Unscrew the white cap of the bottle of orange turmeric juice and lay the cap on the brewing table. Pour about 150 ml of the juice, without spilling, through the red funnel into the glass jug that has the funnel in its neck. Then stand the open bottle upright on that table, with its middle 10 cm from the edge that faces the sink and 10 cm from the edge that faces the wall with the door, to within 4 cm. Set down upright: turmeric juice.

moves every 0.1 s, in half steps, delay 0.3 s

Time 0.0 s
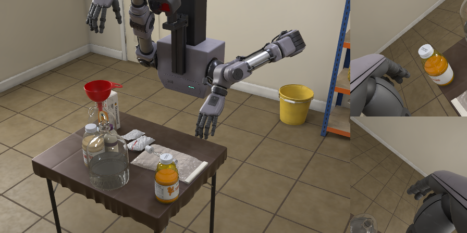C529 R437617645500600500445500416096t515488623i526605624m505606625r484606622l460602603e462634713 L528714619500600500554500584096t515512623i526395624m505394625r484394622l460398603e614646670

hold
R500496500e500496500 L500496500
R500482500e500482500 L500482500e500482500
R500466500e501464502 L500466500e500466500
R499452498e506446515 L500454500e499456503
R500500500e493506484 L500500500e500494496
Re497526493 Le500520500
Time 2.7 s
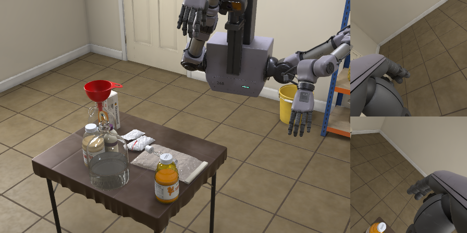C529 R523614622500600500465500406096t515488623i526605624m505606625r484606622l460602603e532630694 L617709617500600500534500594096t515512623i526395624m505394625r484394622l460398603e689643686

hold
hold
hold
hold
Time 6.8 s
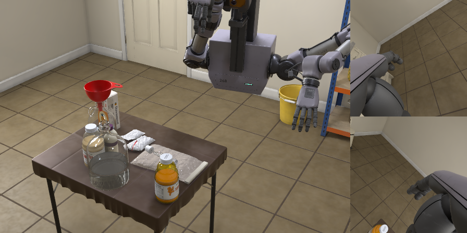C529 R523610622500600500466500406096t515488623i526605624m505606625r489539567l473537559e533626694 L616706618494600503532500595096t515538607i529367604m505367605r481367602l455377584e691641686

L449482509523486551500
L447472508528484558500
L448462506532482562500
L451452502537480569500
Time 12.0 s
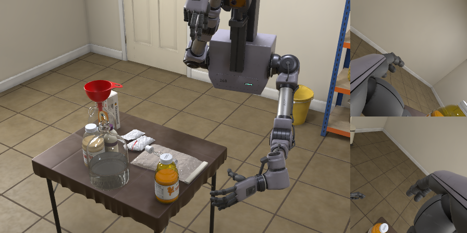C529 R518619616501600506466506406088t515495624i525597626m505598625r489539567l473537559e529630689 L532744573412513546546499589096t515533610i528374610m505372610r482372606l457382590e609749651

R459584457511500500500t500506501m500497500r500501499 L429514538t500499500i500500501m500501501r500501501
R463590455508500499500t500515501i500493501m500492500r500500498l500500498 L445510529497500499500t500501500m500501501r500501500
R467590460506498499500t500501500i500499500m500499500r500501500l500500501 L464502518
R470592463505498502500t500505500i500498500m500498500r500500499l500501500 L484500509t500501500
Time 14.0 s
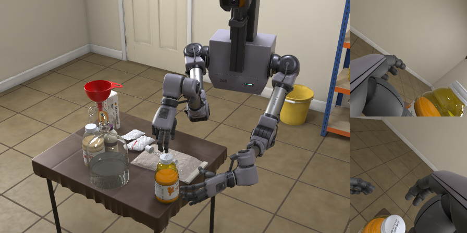C529 R490718595500600500466500406072t515503624i525591625m505590625r489540566l473538560e522724670 L511749584412514545545500589096t515530612i528377613m505376614r482376610l457382590e593752661

R500498500
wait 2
R500500500 L500502500
R500502500e502498504 Le501492502
Re503494507 Le503480501
Re504490509 Le504472500
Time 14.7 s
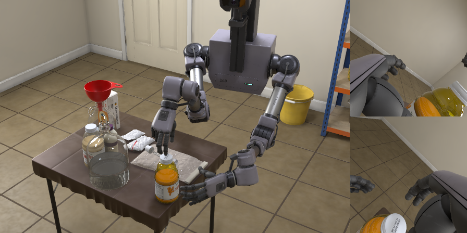C529 R490718595500600500466500406072t515503624i525591625m505590625r489540566l473538560e522724670 L511749584412514545545500589096t515530612i528377613m505376614r482376610l457382590e593752661

Re504490509 Le504472500
R500500500e504490509 L500500500e503476501
R500498500e502492505 Le503482501
R500498500
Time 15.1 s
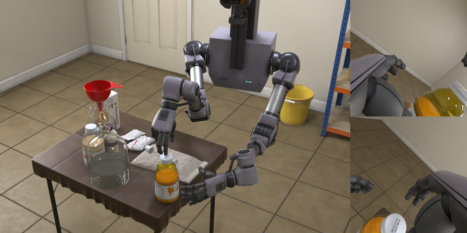C529 R490718595500600500466500406072t515503624i525591625m505590625r489540566l473538560e523722672 L511749584412514545546500589096t515530612i528377613m505376614r482376610l457382590e594747661

hold
hold
hold
R498506501500502500500 L492502501
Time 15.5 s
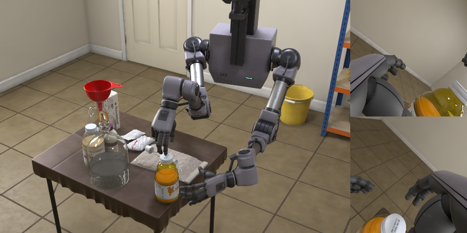C529 R490718595500600500466500406072t515503624i525591625m505590625r489540566l473538560e524721673 L511749584412514545545500589096t515530612i528377613m505376614r482376610l457382590e594745661

R496516502500504500500 L480508504500502500500
R494530501500508500500 L465516509500506500500
R494538501499510498500 L452520515500508500500
R496536500499508498500 L446520522500508500500
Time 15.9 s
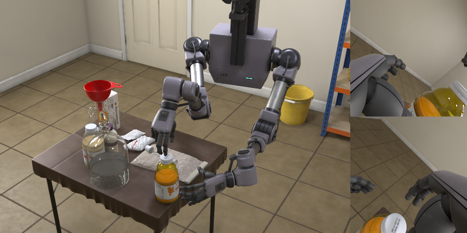C529 R489720595500600500464500407072t515503624i525591625m505590625r489540566l473538560e524722673 L508751585412514546547500588096t515530612i528377613m505376614r482376610l457382590e593744660

R497530499500504500500 L444520527502506499500
R500526500 L443520529502504499500
R500522500 L449518527
R500518500 L460514522
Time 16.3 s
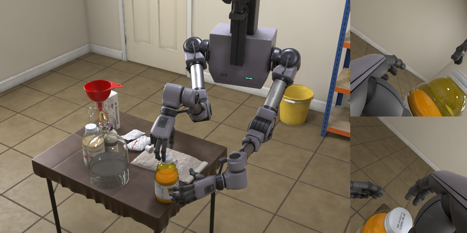C529 R489727595500600500459500409072t515503624i525591625m505590625r489540566l473538560e525726675 L497755590415514551551500586096t515530612i528377613m505376614r482376610l457382590e587739659

R500514500 L474510516
L481506513
R500504500 L483506510
L484506509
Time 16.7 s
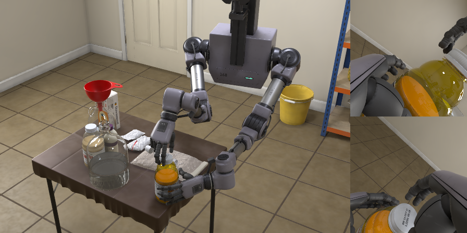C529 R489731595500600500459500409072t515503624i525591625m505590625r489540566l473538560e525729677 L489758594415514551552500586096t515530612i528377613m505376614r482376610l457382590e583737660

L486504508
R500498500
hold
L499500498
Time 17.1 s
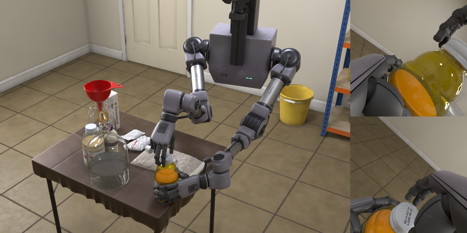C529 R489731595500600500459500409072t515503624i525591625m505590625r489540566l473538560e525729677 L486759596415514551551500586096t515530612i528377613m505376614r482376610l457382590e581737661

hold
hold
Rt500503500i500498500m500498500 Li500504502m500501501r500501501l500502502
Rt500505500i500495500m500495500 Li499507505m500505504r500504504l501504504
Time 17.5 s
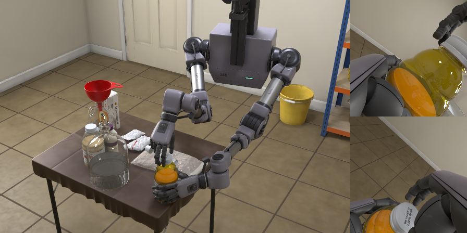C529 R489731595500600500459500409072t515503624i525591625m505590625r489540566l473538560e525729677 L486759596415514551551500586096t515531612i528377613m505376614r482376610l457382590e581736661

Ri500495500m500495500 Ll501505504
Rt500506500i500498500m500498500 Li499505504m500505504r501505504l501505504
Rt500515499i500493500m500494499r500500498l500500498 Li499506504m500505504r501506504l501504504
Rt499500500i500499500m500499500r500501500l500500499 Li499507504m500505503r501506504l501504504
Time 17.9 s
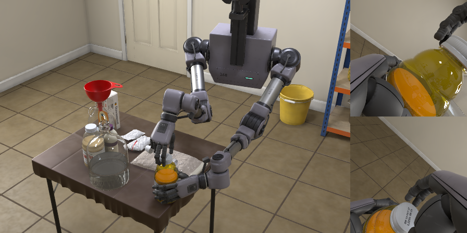C529 R489731595500600500459500409064t515507624i524587625m505586625r489540566l473538560e525729677 L486759596415514551551500586096t515531612i527383617m505380617r482379613l458386594e581736661

Rt500496500r500500501l500500501 Li499507504m500506503r501506503l501504504
Ri500502500r500500501l500500501 Li500502500m500506503r501506503l501505503
Lm500505503r501505503l501506504
Li500499499m500504503l501505503
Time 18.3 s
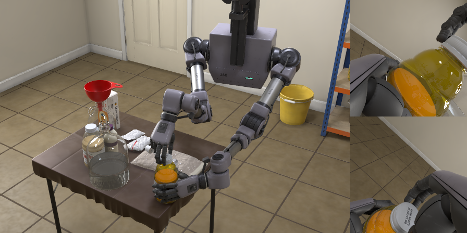C529 R489731595500600500459500409059t515511624i524585625m505584625r489540566l473537559e525729677 L486759596415514551551500586096t515531612i526389622m505387622r483388618l459392599e581736661

Li500498499m500505502r500504502l501504503
Li500498499m500505501r500505501l501503502
Lm500505500r500505501
Lm500505500r500505500l500499499
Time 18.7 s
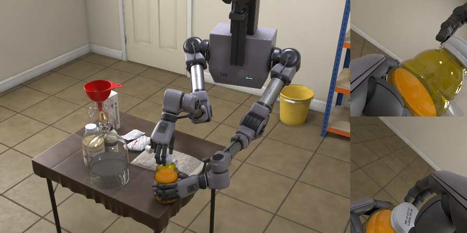C529 R489731595500600500459500409061t515509624i524585625m505585625r489540566l473538559e525729677 L486759596415514551551500586096t515531612i527389621m505393625r484392621l460398603e581736661

Li500499499m500506500r501506500
Lm500506500
Li500498499m500506500r501506500
Li500498499m500506500r501506500
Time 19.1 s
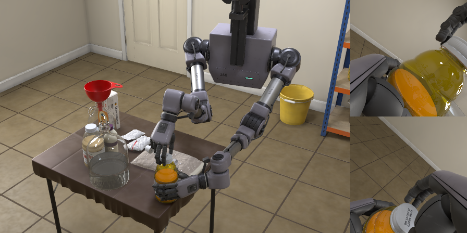C529 R489731595500600500459500409061t515509624i524585625m505585625r489540566l473538559e525729677 L486759596415514551551500586096t515531612i527388620m505400625r484399621l460399604e581736661

Li500498499m500505500r501506500
Lt500492505i500502501m500501501r500495500l500502501
Lt500480511i499510504m500505500l500502501
Lt499467514i499517505m500509500r500496500l500503501
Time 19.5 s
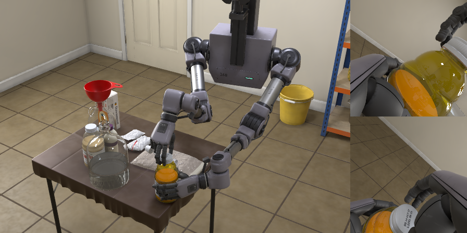C529 R489731595500600500459500409061t515509624i524585625m505585625r489540566l473538559e525729677 L486759596415514551551500586096t515532611i527386619m505405625r485405621l461400604e581736661

Lt499468510i499517504m500512499r500501501l500503501
Lt499474507i499515504m500521498r500506501l500505502
Lt499463502i499519505m500528496l500506503
Lt498459504i499521502m500531495r500504500l500507503
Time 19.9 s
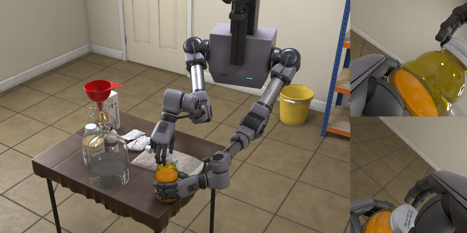C529 R489731595500600500459500409061t515509624i524585625m505585625r489540566l473538559e525729677 L486759596415514551551500586092t516512623i525403624m505407626r485401622l461403606e581736661

Li499521501r500504500l500505502
Rt500503500i500498500m500498500 Lr500504500l499505502
R498500501t500507500i499495500m500495500 Li499515500r500504500l499506502
R496500500500498500500t500510500i499492500m500492500 Lt499465502i500514500r500504500l499506502
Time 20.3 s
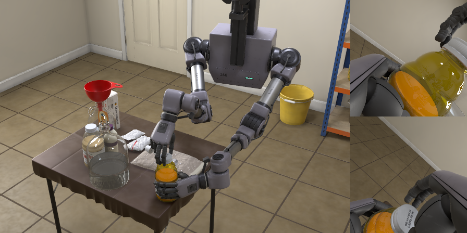C529 R489731595500600500459500409061t515509624i524585625m505585625r489540566l473538559e525729677 L486759596415514551551500586082t515507624i525409626m505412627r485407622l462407608e581736661

R494500501500496500500t500511500i499490500m500490500 Li500515501m500527494r500502500l498506502
R494500501500496500500t500510500i499489500m500489500 Lt498466502i500514501r500503500l498506502
R496500502t500497500m500499500 Li500515501l498506502
R498500501500496500500t501515497i500494499m500494498r500500498l500500499 Li500515500l498506501
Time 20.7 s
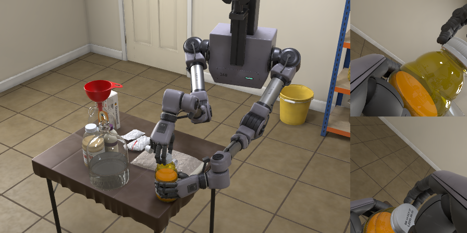C529 R488731595500600500461500408044t515518624i523577625m505577625r489540566l473538559e525729677 L486759596415514551551500586080t516506624i524410626m505412627r485410622l463409608e581736661

Rt502533490i499487496m500487494r500500497l500500497 Li500514501r500503500l497506501
R498500501500496500500t504545482i498480494m500480492r500500497 Li500514501l497506502
Rt503543483r500500497l500500497 Li500514501r500503500l497506501
R498500501500496500500t503543483i498476494m500478492r500500497 Li500515500l496505501
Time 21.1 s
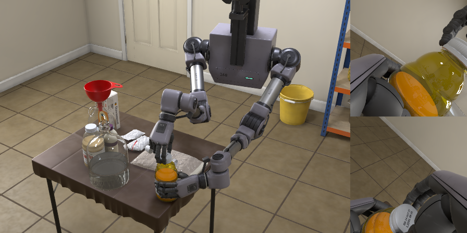C529 R488731595501600500463500407040t516520624i523574625m505574625r489540564l473538557e524729677 L486759596415514551551500586080t517507624i524410626m505413627r485411622l463410609e581736661

Rr500500497l500500498 Li500515500l496505501
R500500500500496500500i498476493r500500497l500500498 Li500515500l496505501
Lt496465503i501514501r500503500l495505501
R500500500500488500500r500501497l500501498 Li501514501l495505501
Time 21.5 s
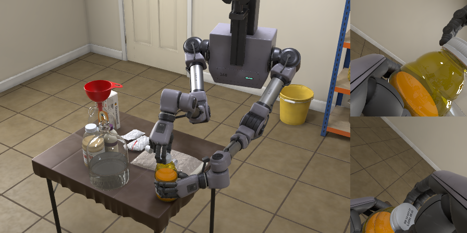C529 R487731596501600500465500406039t516521624i523574626m505574625r489540561l473538555e523729677 L485759596415515551551500586080t517508624i524411626m505414627r486411622l463410609e580736661

R500500500500452500500 Li501514501l495505501
R497500499498412501500 Li501515500l494505501
R498500501498392501500t499543482r500501499l500501499 Lt496464503i501515500l494504501
R500500500500388500500 Li501514500m500525494l494504500
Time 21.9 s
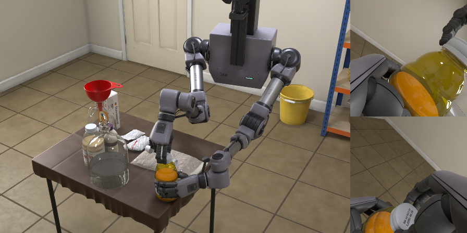C529 R488731596501600500479501402038t519521624i523575625m505573625r488541557l473538553e520729677 L486759596415515550551500586082t517509624i524410626m505414627r486412622l463410609e580737662

R500500500499386498500 Li501513500l493504500
R498500501499392498500i498478494r500501499l500501499 Li501513501l493504500
R498500501499402498500 Li501513501l493504500
R498500501499416498500 Li502513501m500525495l492504500
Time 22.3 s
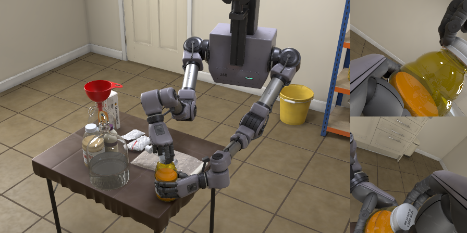C529 R488731595500600500555501417038t514521624i523573625m505574625r488542556l472539552e504723675 L485759596415514550551500586081t517509624i524411626m505414627r486412622l463410609e580737661

R500502500499428498500 Lt496464503i502514501l492503500
R500502500500458500500 Li502514501l492503500
Li502514500l491503500
R500502500500498500500 Li502514500l491503500
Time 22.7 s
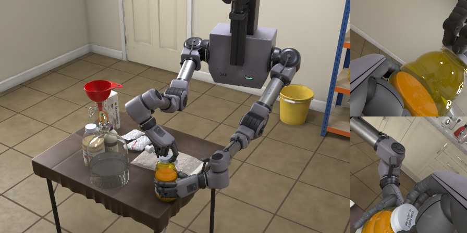C529 R487731595501600500594499466038t513520624i523573625m505574625r488543555l472540551e496704670 L485759596415514551551500586081t517509624i524410626m505414628r486412622l463410609e580736661

Li502514500l491503500
Li502513501l490503499
Rt504534489i499483496m500483495 Li502513501l490503499
R500502500501502502500t501512498i500494499m500494499 Li502513501l490503499
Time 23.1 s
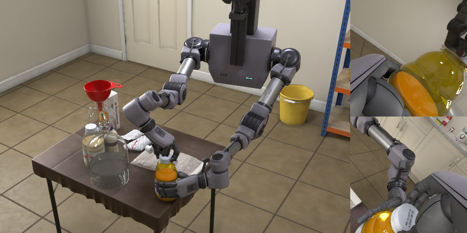C529 R487731596501600500596499472039t513520624i523574625m505575625r488543555l472540551e496700669 L485759596415514551551500586081t516509624i524411626m505414628r486412622l463410609e580736661

Rt500499500i500501500m500499500 Li502514500l489503499
R500502500500504500500m500501500 Li502514500r500502500l489503499
Ri500501500 Li503513501l489503499
R500500500501504502500t500500499m500501500 Li503512501l488503499
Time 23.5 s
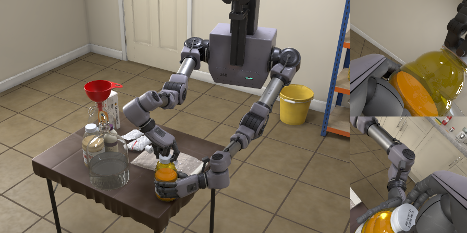C529 R487731596501600500596499472042t513518624i523575625m505576625r488543555l472540551e496700669 L485759596415514551551500586081t516509624i524411626m505414628r486412622l463410609e580736661

R500500500501504502500t500498500i500502500m500502500 Li503513501l488503499
R502500499500504500500t501493500i501507500m500506500r500499503l500499502 Li503514500l488503499
R499500498500510500500t501495500r500499505l501498505 Li503514500l488503499
R499500498500540500500t501498500i500503500m500503500r500499506l501498506 Li503513501l487503499
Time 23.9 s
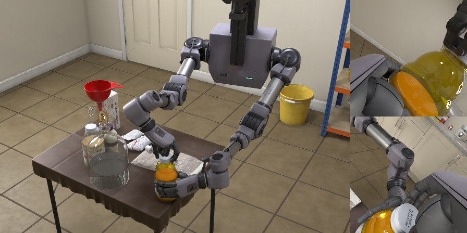C529 R487731596500600500595500470045t513517624i523576625m505578626r488543555l472540551e496702669 L485759596415514551551500586081t516508624i524410626m505414628r486411622l463410608e580736661

R500500500500572500500t501501500i500499500m500499500r500499506l500499505 Li503512501m501525494l487503499
R503502501500586500500i500498500m500498500r500499505l500500503 Li503513501m501525494l487503499
R503502501500588500500i500498500m500497500r500499504l500500502 Li503514501l487503499
R502500499500588500500 Lt498464503i503514501l486503499
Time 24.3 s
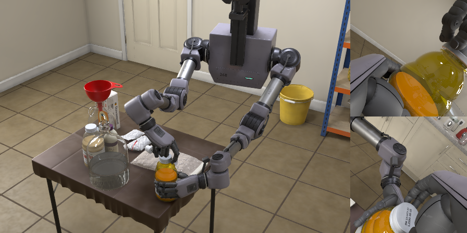C529 R487731595500600500583500444054t514513624i524582625m505582626r489541562l473538557e498713672 L485759596415514551551500586081t516508624i524410626m505414628r485411622l463409608e581736661

R500500500500588500500t500501500i500499500 Li503514501l486503499
R500500500500588500500 Li503514500l486503499
R502500499500588500500 Li503514500l486503498
R501500497503588501500 Li503514501l485503498
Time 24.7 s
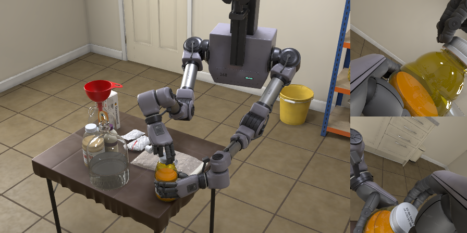C529 R487731596501600500530500405051t515514624i523580625m505579626r489540566l473538559e508727677 L485759596415514551552500586081t516508624i524410627m505414628r485411622l463409608e581736661

R501500497503582501500 Li503513501m501525494l485504498
R502500499501552502500 Li503513501m501525494l485504498
R502500499501518502500 Li503514501l485504498
Li503514501l485503498
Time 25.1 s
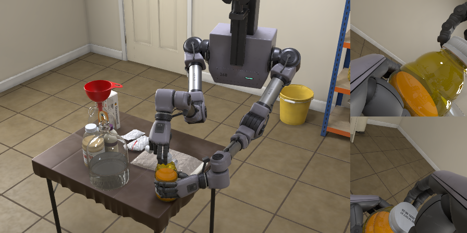C529 R487731596501600500467500406050t515514624i523580625m505579626r489540566l473538559e522729677 L486759596415514551552500586081t516508624i524410626m505414628r485411622l463409608e581736661

R499500498501500502500 Li503514500m501525494l485503498
Li503514500m501524494l485503498
Li503514501l485504498
Rt500501500i500498500m500498500 Li503513501m501525494l485504498
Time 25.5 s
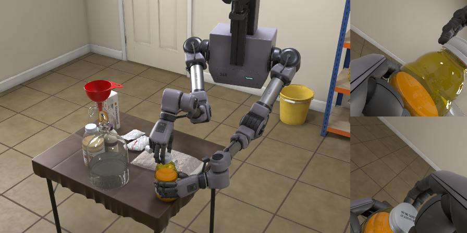C529 R487731596500600500459500409050t515514624i523580625m505579626r489540566l473538559e524729677 L485759596415514551551500586081t516508624i524410626m505414628r485411622l463409608e581736661

R500500500500498500500t500505500i500495500m500494500 Li503513501m501525494l485504498
Rt500508500i499492500m500491500 Li503514501l485504498
R500500500500496500500t500510500m500494500 Li503514501l485504498
Rt501502500i500499500m500498499 Lt499464503i503514501l485504498
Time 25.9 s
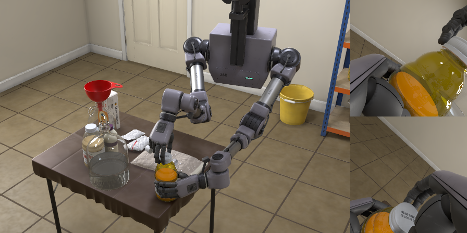C529 R487731596500600500460500408044t515517624i523576625m505575626r489540566l473538559e525729677 L486759596415514551551500586081t516508624i524410626m505414628r485411622l463409608e581736661

R500500500500496500500t501510498i500496499m500495498r500500498l500500499 Li503514500m501524494l485504498
Rt502518496i499492498m500491496r500500497l500500497 Li503514500m501524494l485504498
R500498500500496500500t501519496i499490498r500500497 Li503514500m501525494l485504498
R500498500500490500500t501520496i499489498m500489497r500500497l500500498 Li503513501m501525494l485504498
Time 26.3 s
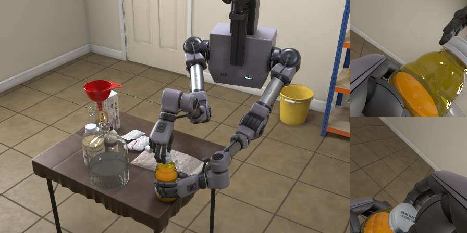C529 R487731596500600500462500408042t515518624i523576625m505574626r489540566l473538559e524729677 L486759596415514551551500586081t516508624i524410626m505414628r485411622l463409608e581736661

R499498498500462500500r500500497l500500498 Li503512501m501525494l485504498
R499498498500430500500r500500497l500500498 Li503513501m501525494l485504498
R500498500500414500500r500500497l500500498 Li503514501l485504498
R500498500499410498500 Li503514501l485504498
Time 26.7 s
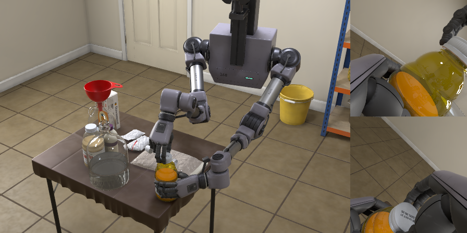C529 R488731596500600500481500402040t515519624i523575625m505573625r489540561l473538555e521729677 L486759596415514551551500586081t516508624i524410626m505414628r485411622l463409608e581736661

R500500500499410498500r500501497l500501498 Li503514501l485504498
R500500500499408498500 Li503514501l485504498
R500500500499408498500 Li503514500m501525494l485504498
R500500500499412498500r500501499l500501499 Li503514500l485504498
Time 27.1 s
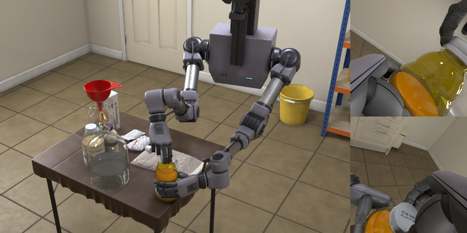C529 R487731596500600500537500407040t515519624i523575625m505574625r488541558l473538553e507726676 L486759597415514551551500586081t516508624i524410626m505414628r485411622l463409608e581737661

R500500500500416500500 Li503514500l485504498
R500500500500422500500 Li503512501m501525494l485504498
R500500500500446500500 Li503512501m501525494l485504498
R501500502500474500500 Li503513501m501525494l485504498
